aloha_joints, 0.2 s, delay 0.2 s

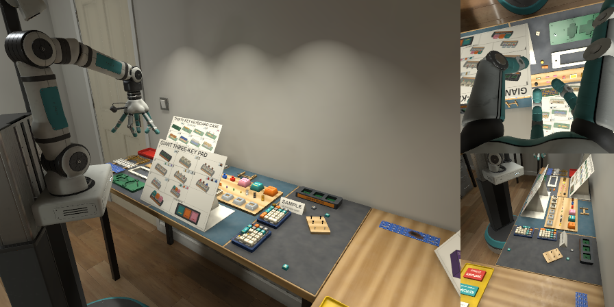R joints -50 -11 120 0 70 -10, 294 286 314, 0 0 -100, 49 87 0, 52, tips 0 -34 147, 109 -35 133, 20 28 147, -20 28 147, -111 -36 131. Torso joints 667. Base. Camera 362 -1012 644, 25 91 -34, 96 -27 -2
[-0.878, -0.184, 2.099, 0.000, 1.225, -0.179, 0.33, 0.000, -0.034, 0.147, 0.109, -0.035, 0.133, 0.020, 0.028, 0.147, -0.020, 0.028, 0.147, -0.111, -0.036, 0.131, 0.667, 0.000, 0.000, 0.000]

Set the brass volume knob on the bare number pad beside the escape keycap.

[-0.876, -0.185, 2.100, 0.001, 1.225, -0.181, 0.34, 0.000, -0.035, 0.147, 0.113, -0.036, 0.129, 0.020, 0.028, 0.146, -0.020, 0.028, 0.147, -0.114, -0.037, 0.128, 0.667, -0.026, 0.024, 0.000]
